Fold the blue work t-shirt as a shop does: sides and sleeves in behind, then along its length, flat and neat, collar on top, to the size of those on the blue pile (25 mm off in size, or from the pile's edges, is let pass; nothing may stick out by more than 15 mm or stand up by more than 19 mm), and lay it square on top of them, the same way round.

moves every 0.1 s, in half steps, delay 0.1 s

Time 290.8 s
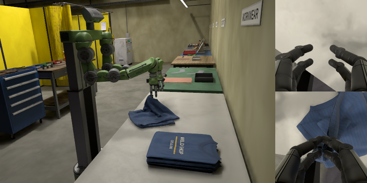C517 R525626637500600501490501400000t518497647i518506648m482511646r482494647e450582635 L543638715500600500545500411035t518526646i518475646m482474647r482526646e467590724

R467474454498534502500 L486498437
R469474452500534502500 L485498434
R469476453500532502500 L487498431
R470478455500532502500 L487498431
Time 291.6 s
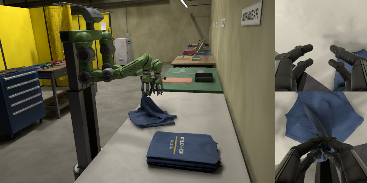C517 R513617618501600500445501417000t518497647i518506648m482511646r482494647e440579628 L538638688500600501546501411035t518526646i518475646m482474647r482526646e467591714

R476490464500532500500 L486498437
R478492466500532500500 L487500439
R479494470500534502500 L488500443
R480496474498532502500 L488506447
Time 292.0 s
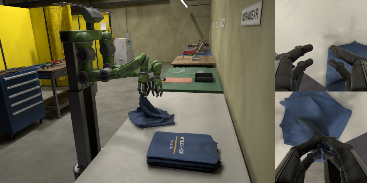C517 R508615610501600501427501432000t518497647i518506648m482511646r482494647e437579626 L535638674499600501546501411035t518526646i518475646m482474647r482526646e468590708

R483498477498530500500 L490512453
R486498481500528500500 L491516457500498498500
R486496485500524500500 L492520463
R489498488500518500500 L493524467
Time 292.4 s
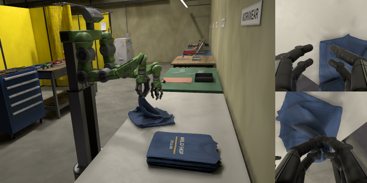C517 R504614604500600500413500450000t518497647i518506648m482510646r482494647e435579624 L533640663500600501546501411035t518526646i518475646m482474647r482526646e469591703

R492498493500512500500 L492524473
R495498497500508500500 L494524481
L495522489
R498498500 L497518495
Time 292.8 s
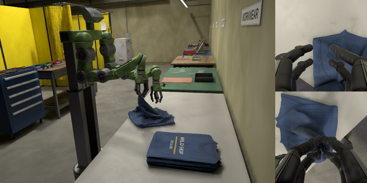C517 R503614602500600501409500459000t518497647i518506648m482510646r482494647e434579624 L532646657500600501547501411035t518526646i518475646m482474647r482526646e469593700

L497512497
L498508500
hold
hold
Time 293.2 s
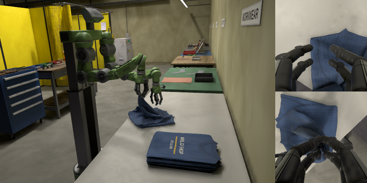C517 R503614602500600501409500459000t518497647i518506648m482510646r482494647e434579624 L532649656500600501546501411035t518526646i518475646m482474647r482526646e469594700

hold
hold
hold
R499498504 L499498504
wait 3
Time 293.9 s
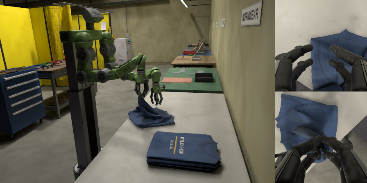C517 R503614603500600501409500459000t518497647i518506648m482510646r482494647e434579624 L532649657500600501546501411035t518526646i518475646m482474647r482526646e469594700

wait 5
L498500500
L496502501
L494504499
L487510499
L483516498
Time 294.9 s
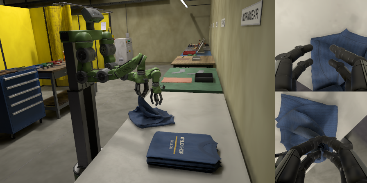C517 R503614603500600501409500459000t518497647i518506648m482510646r482494647e434579624 L532650656500600501547501412035t518526646i518475646m482474647r482526646e469595700

L483520496
L485522495
L489526498
L494526499
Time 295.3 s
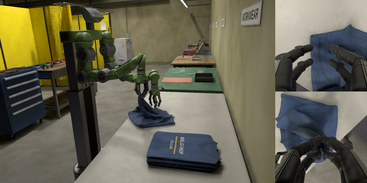C517 R503614603500600501409500459000t518497647i518506648m482510646r482494647e434579624 L528654655500600501547501411035t518526646i518475646m482474647r482526646e466597701

L498526500
L498522502
L498516502
L498508500
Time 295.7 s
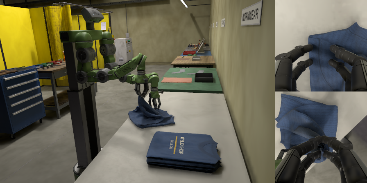C517 R503614603500600501409500459000t518497647i518506648m482510646r482494647e434579624 L528660655500600501547501411035t518526646i518475646m482474647r482526646e466599701

hold
L498502502
L498500502
hold
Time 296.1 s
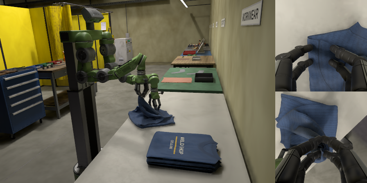C517 R503614603500600501409500459000t518497647i518506648m482510646r482494647e434579624 L528661655500600501546501411035t518526646i518475646m482474647r482526646e466600701

hold
L498502502
L498504502
L498504502
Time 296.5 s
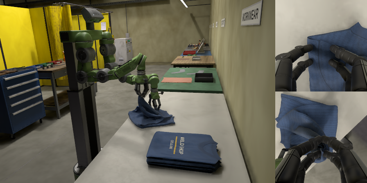C517 R503614603500600501409500459000t518497647i518506648m482510646r482494647e434579624 L528661655500600501546501411035t518526646i518475646m482474647r482526646e466600701

L498502500
L498502500
L498504500
L498504502i500499501
L498504502
Lr500501501
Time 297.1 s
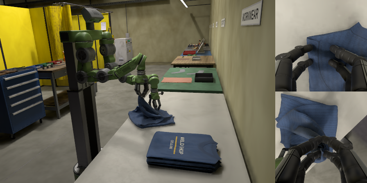C517 R503614603500600501409500459000t518497647i518506648m482510646r482494647e434579624 L528662655500600501546500411035t518526646i518474646m482474647r482525646e466600701

R498500502 L498506502
Lr500502501
Lt500501501
Li500499500
hold
Lt500498500i500502500m500502500r500499501
Lt500494500i500505500m500505500r500496500
Lr500495500
Lt500494500i500505500m500505500r500495500
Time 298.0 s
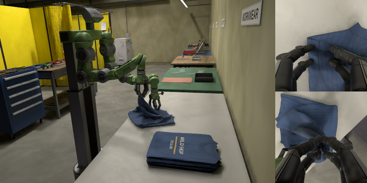C517 R503614603500600501409500459000t518497647i518506648m482510646r482494647e434579624 L528662655500600500546500411030t518522647i518476646m482476647r482523646e466600701

Lt500494500i500505500m500505500r500495500
Lt500494500m500505500r500496500
L495508503t500494500i500505500m500505500r500496500
Lt500494500i500505500m500505500r500496500
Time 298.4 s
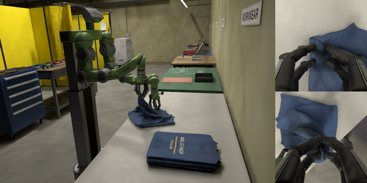C517 R503614603500600501409500459000t518497647i518506648m482510646r482494647e434579624 L528662655501600500547500411019t518516647i518481646m482481647r482518646e466600701

Lt500494499m500506499r500496500
Lt500494499i500505500r500496500
Lt500494500i500505500m500506500r500496501
Li500505500r500496500
Lt500494500i500506500m500505500r500495500
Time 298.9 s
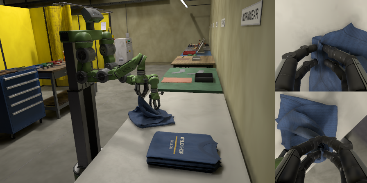C517 R503614603500600501409500459000t518497647i518506648m482510646r482494647e434579624 L528662655501600500547500412009t518510647i518485647m482486647r482514647e466600701

L497508505t500499499i500506500m500507499r500494500
Li500507499m500507499
Li500502499m500507499r500494500
Lm500508499r500498499
L497508503m500505499
Lt500490496i500515494m500515493r500485493
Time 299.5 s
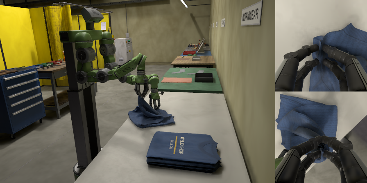C517 R503614603500600501409500459000t518497647i518506648m482510646r482494647e434579624 L528662655500600500547500412006t518510647i518487647m482491648r482512647e466600701

Lt500482490i500527486m500527484r500472485
L497506503t500475485i500536478m500536475r500463477
Li500534479m500535476
hold
L495506503r500465478
hold
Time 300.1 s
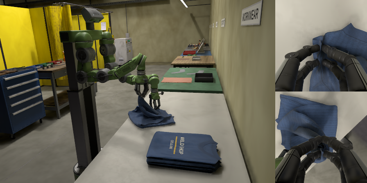C517 R503614603500600501409500459000t518497647i518506648m482510646r482494647e434579624 L528662655500600501546500411001t518508646i518491646m482492647r482510646e466600701

L497508503
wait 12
R498496500 L497506505
R498488500e502486500 L497496505e500492502
R498474502e502472500 L497482503e500478500
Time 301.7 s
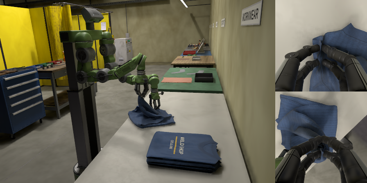C517 R503614603500600501409500459000t518497647i518506648m482510646r482494647e434579624 L528662655500600501546500411001t518508646i518491646m482492647r482510646e466600701

R498460502e502460500 L497466503e502462500
R497450503e502450500 L497450503e502454500
R497440503e504444499 L497440503e502448500
R497442503e504446499 L496442501e504448499
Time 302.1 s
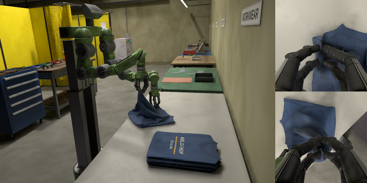C517 R503605603500600501409500459000t518497647i518506648m482510646r482494647e434571624 L528654655500600501546501411001t518508646i518491646m482492647r482510646e466593701

R498452502e504452499 L498450500e504452499
R498456500e504456499 L500454502e504454499
R498456502e504458499 L500456502e504454499
R498456502e504458499 L500456502e504454499
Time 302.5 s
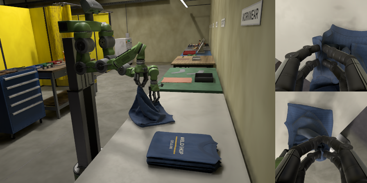C517 R503594603500600501409500459000t518497647i518506648m482510646r482494647e434561624 L528643655500600501547501411001t518508646i518491646m482492647r482510646e466583701

R498456502e504458499 L498456502e504456499
R498456500e504458499 L498456500e504458499
R496464501e504466499 L496466501e502460500
R497480503e502480500 L497480503e502470500
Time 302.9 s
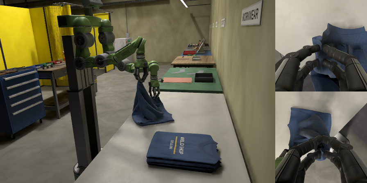C517 R503585603500600501409500459000t518497647i518506648m482510646r482494647e434551624 L528635655500600501547501411001t518508646i518491646m482492647r482510646e466574701

L498492502
hold
hold
hold
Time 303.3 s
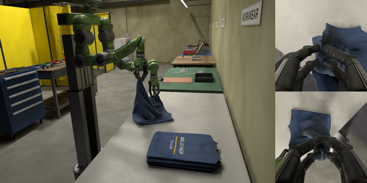C517 R503584603500600501409500459000t518497647i518506648m482510646r482494647e434549624 L528633655500600501547501411001t518508646i518491646m482492647r482510646e466570701

hold
R496498501 L497494505
R496498499500502500500 L497490507498498500500
R495498497498504498500 L498486511498496498500
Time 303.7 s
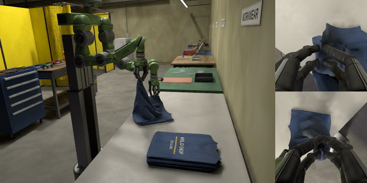C517 R503584603500600501409500459000t518497647i518506648m482510646r482494647e434549624 L528633655500600501547501412001t518508646i518491646m482492647r482510646e466570701

R493498497497506497500 L499480513500494498500
R491498496499508496500 L498472519500492498500
R489498494499508496500 L499464525499492496500
R488498492499510494500 L496460529497490497500
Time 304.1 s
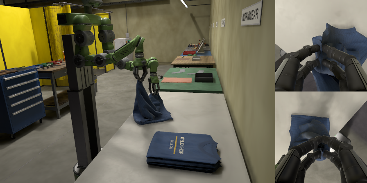C517 R502584601502600500407502464000t518497647i518506648m482510646r482494647e432550624 L528628658502600500551499414001t518508646i518491646m482492647r482510646e464570703

R486500491499512494500 L497456533497488497500
R485498487499514494500 L496454538499486496500
R485500487499516494500 L497452542499484494500
R483500487498516492500 L496448548497482495500
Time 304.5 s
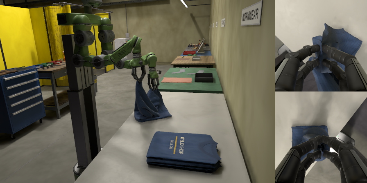C517 R500584599507600498404506472000t518497647i518506648m482510646r482494647e430553624 L528619665505600498558495419001t518508646i518491646m482492647r482510646e461570707

R481500486498516492500 L495448550497482495500
R481500486498518492500 L496452554497482495500
R479502486500518492500 L494456559497480495500
R477502487500518492500 L493458563497480495500
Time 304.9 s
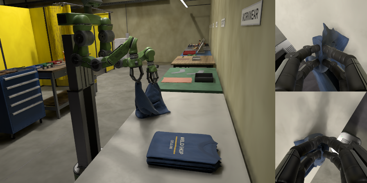C517 R496585596512599496402511484000t518497647i518506648m482510646r482494647e426558624 L528609676510599496568490427001t518508646i518491646m482492647r482510646e457569713

R477502487499518494500 L494460565497480495500
R477502487499518494500 L492462567495478495500
R476502485501518494500 L490464568495478495500
R477504487503518493500e479510505 L488466568495478495500
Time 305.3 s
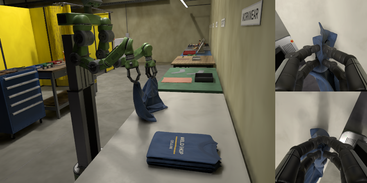C517 R492585592517598494401517497000t518497647i518506648m482510646r482494647e422562625 L526601690516599494578484439001t518508646i518491646m482492647r482510646e451569719

R475504487501518494500e477508505 L489468570497480495500
R475504489501516494500e477510507 L489472570497480497500
R475504489501516494500e477510507 L488476568495480497500
R477504491503514493500 L488478566495482497500
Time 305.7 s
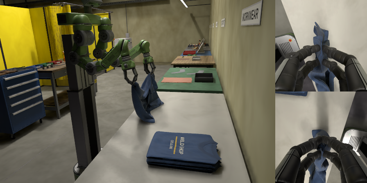C517 R487587589521598493403522510000t518497647i518506648m482510646r482494647e417565626 L525594704520598493585479452001t517508646i518491645m482492647r482510646e446568724

R478504493503514493500 L487480562495484497500
R478504493503512495500 L488484558495484497500
R480504492501512496500e483502508 L489488554497484497500
R482504494502510498500 L490490547497486497500
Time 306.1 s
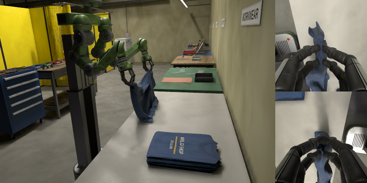C517 R483588587524597492405525520000t518497647i518506648m482510646r482494647e413567627 L522591717523597492590475464001t517508646i518491645m482492647r482510646e441568727

R485502495502508498500 L491492543498488498500
R487502497502506498500 L491496535498492498500
R489500498502506498500 L492496528498494498500
R493500497 L494496520500494498500
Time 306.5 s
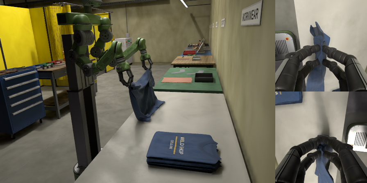C517 R480588586526596492407527525000t518497647i518506648m482510646r482494647e410568628 L521589725526596492592473471001t517508646i518491645m482492647r482510646e439568729

R494500499 L496498511500496500500
R496500499 L497498505
hold
hold
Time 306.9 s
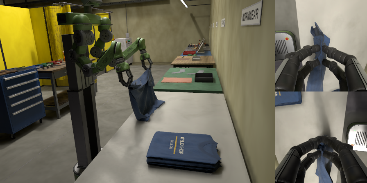C517 R480589586526596492407527526000t518497647i518506648m482510646r482494647e409568629 L521589727526596492592473473001t517508646i518491645m482492647r482510646e438568729

hold
hold
R496496501500502498500 L498496502
R498492500 L498494502500500498500
R498488498500500498500 L498488502499498496500
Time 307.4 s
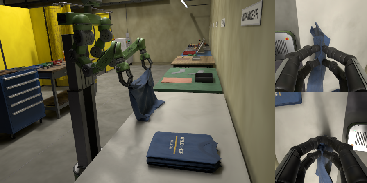C517 R480588586526596492408528527000t518497647i518506648m482510646r482494647e409569629 L521589727526596492592473473001t517508646i518491645m482492647r482510646e438568729

R495484497499500496500 L498484502497498495500
R495480495499500494500 L501478504497500495500
R495478495499500494500 L501476504499500494500
R495476495499500494500 L499474504499500494500
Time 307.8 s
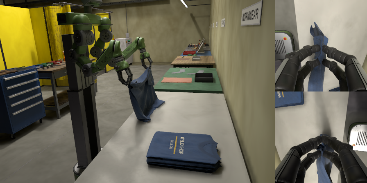C517 R479586585529595491408530527000t518497647i518506648m482510646r482494647e409568629 L521586728529595491592470473001t517508646i518491645m482492647r482510646e438567729

R495474495499500494500 L499472504499500494500
R495474495499500494500 L501472506499500494500
R495474497499502494500 L501474506499498494500
R495478497499502494500 L499478504499498494500
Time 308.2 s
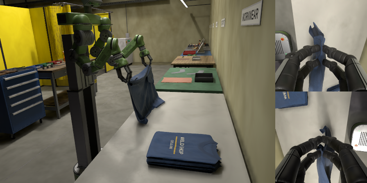C517 R479580584533594490410534526000t518497647i518506648m482510646r482494647e409567628 L522580728533594490590466473001t517508646i518491645m482492647r482510646e438566730

R497482497499500494500 L498482502499500494500
R497486497 L498486502
R498490498500500498500 L498492502
L498496502
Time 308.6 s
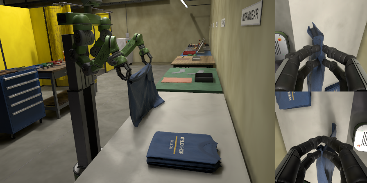C517 R479577584536593490411538526000t518497647i518506648m482510646r482494647e409566628 L522577729536593490589462474001t517508646i518491645m482492647r482510646e439565730

hold
hold
hold
hold
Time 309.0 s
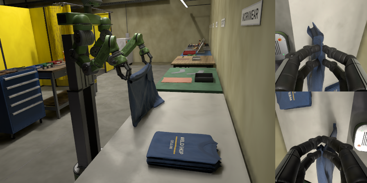C517 R479576583536593489411538526000t518497647i518506648m482510646r482494647e409566628 L522577729536593490589463474001t517508646i518491645m482492647r482510646e439565730

Re503508497
hold
hold
Re503510497 L498496500
